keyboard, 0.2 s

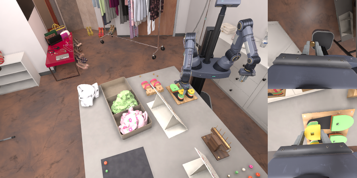R 393 1110 1028, 0 100 0, -31 0 95, 55. L 936 1036 1064, 0 100 0, -98 0 22, 18. Base. Camera 1241, -5 71 70, 100 7 0

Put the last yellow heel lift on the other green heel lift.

R> d1 f9 x10 L> x18
